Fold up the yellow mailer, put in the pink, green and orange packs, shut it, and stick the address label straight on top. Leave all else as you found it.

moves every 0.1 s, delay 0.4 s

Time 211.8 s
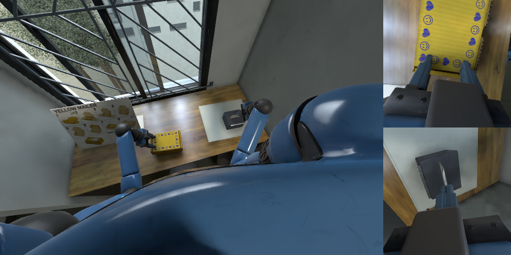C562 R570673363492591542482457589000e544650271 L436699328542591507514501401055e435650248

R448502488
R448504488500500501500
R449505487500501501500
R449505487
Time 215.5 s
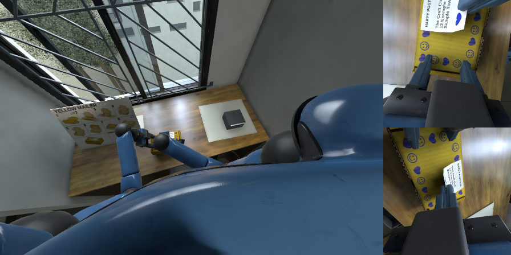C562 R459689329494590542487457589000e533650271 L436699328542591507514501401055e435650248

R500502498
hold
hold
hold
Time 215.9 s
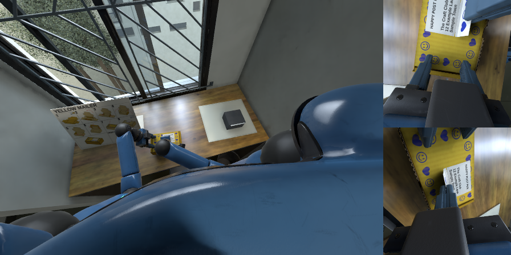C562 R459696325493590543487457589000e536650269 L436699328542591507514501401055e435650247

R500500501499500500520
R500502500492500499500
R500503499485500497516
R500504498482500497500
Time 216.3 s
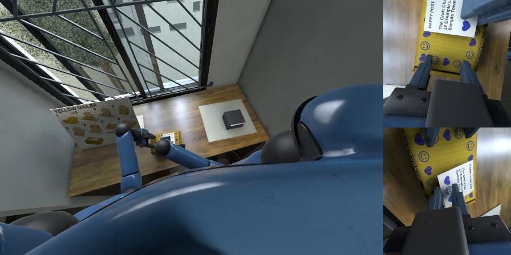C562 R459696325493591542487458590020e536650269 L436699328542591507514501401055e435650248

R500504497481500497500
R500504497481500497500
R500503498482500497500
R500501499489500498500
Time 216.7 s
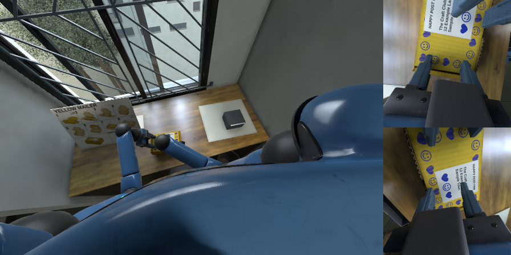C562 R459697325495595531486469594050e533650271 L436699328542591507514501401055e435650248

hold
hold
hold
hold
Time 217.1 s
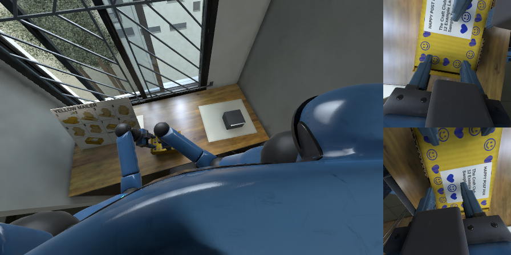C562 R460698323499600501486499599050e526649277 L436699328542591507514501401055e435650248

R499506501498500500500
R500510501497500500500
R500503501499500500500
R499494503502500500500
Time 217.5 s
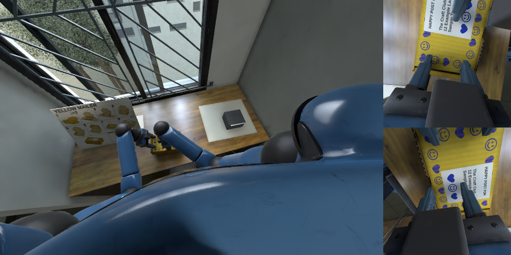C562 R460698323499600500486500599050e525648278 L436699328542591507514501401055e435650248

R497494514504500500500
R496498524503500500500
R497506519502500500500
R499511508
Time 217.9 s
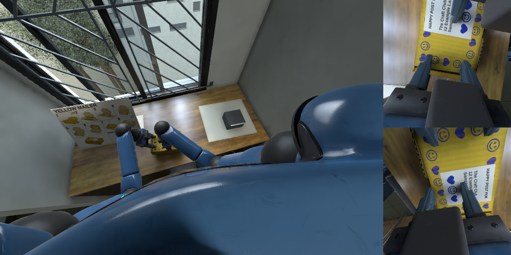C562 R460700323499600499486501599050e525648278 L436699328542591507514501401055e435650248

R500508501
R500505500
hold
hold
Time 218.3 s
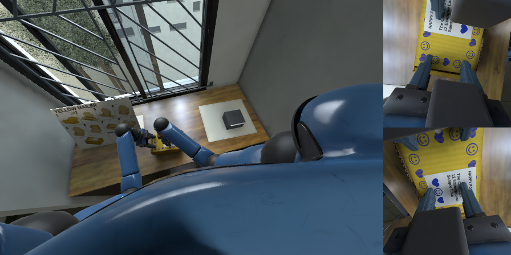C562 R459700330499600503485497599050e523647281 L436699328542591507514501401055e435650247

R500490500 L501489500
R503477500499500500530 L498476498498500500525
R520476498 L488475493
R540483495 L477482485500500500500
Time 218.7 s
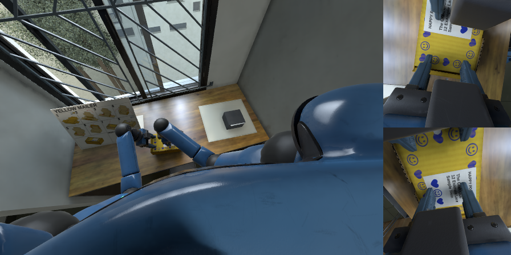C562 R458701331499600504486496599050e522647281 L436699328542591507514502401055e435650248

R549486493 L472486481504500501500
R550486493 L471486481507500502500
R549487494500500500500 L471487481508500503500
R545489495501500501500 L473489483508500503500
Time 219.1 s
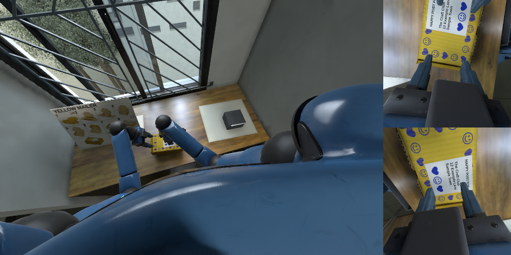C563 R465693329499600503485497599050e525648279 L433691325542591506514500401059e435649247

R528493497 L484494490
R510498499 L495498497501500501500
hold
R500501500
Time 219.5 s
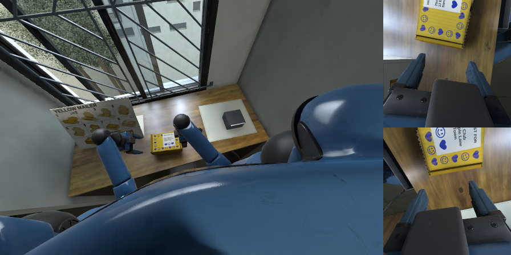C562 R486686327498600503486496599080e538650270 L419685317539591516514511402080e435650242

hold
hold
R501499499
R501499498
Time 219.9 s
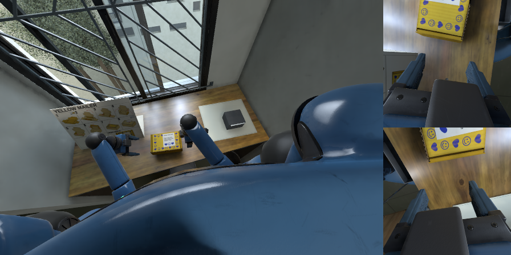C563 R491685326498600504486496599080e542651266 L417684316538591518514514402080e436650239

hold
hold
hold
hold
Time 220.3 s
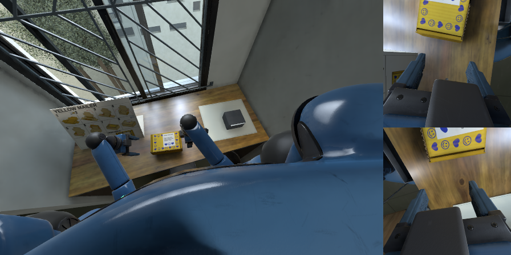C562 R491685326498600504486496599080e542651266 L417684316538591518514514402080e436650240

hold
hold
hold
hold
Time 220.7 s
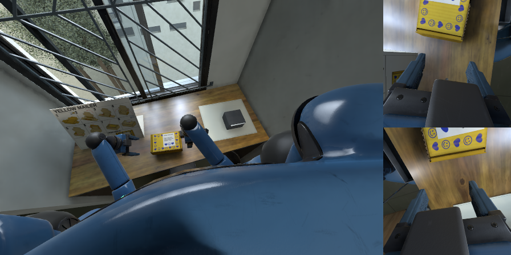C563 R491685325498600504486496599080e542651266 L417684316538591518514514402080e436650240

hold
R500500500
hold
hold
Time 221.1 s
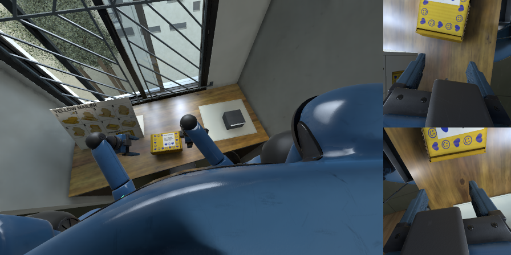C563 R491685325498600504486496599080e542651266 L417684316538591518514514402080e436650240

done
